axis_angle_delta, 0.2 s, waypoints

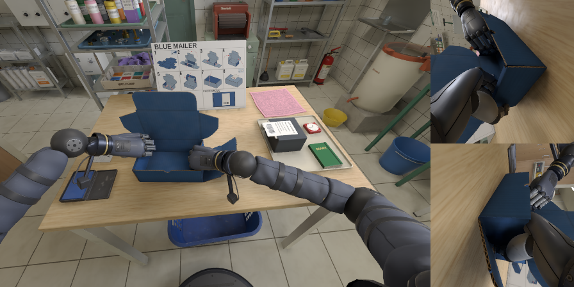R 521 20 19, 72 8 -69, 0 99 11, 0, tips 16 38 125, 21 52 126, 5 50 125, -12 49 121, -28 49 109. L 547 216 50, 61 -4 -79, 8 100 0, 18, tips 12 -32 123, 20 -66 123, 3 -65 124, -13 -67 122, -28 -67 109. Base. Camera 127 -6 535, 67 -5 -74, -8 -100 0

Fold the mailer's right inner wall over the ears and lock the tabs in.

right position: 0.1 -0.1 -1.0; rotation: -0.18 -0.96 0.20 1.3; gripper: 0.0; thumb: 0.1 1.7 -0.6; index: 0.0 -1.1 -0.4; middle: 0.0 -0.3 -0.2; ring: 0.1 -0.1 -0.1; little: 0.0 -0.1 -0.1
left position: 0.0 0.0 2.0; rotation: 0.07 1.00 -0.04 1.1; gripper: 4.6; thumb: 0.2 1.7 0.2; index: 0.1 -1.2 0.2; middle: 0.1 -1.2 0.1; ring: 0.0 -1.1 0.0; little: 0.0 -1.3 0.0
base: 0.0 0.0 0.0
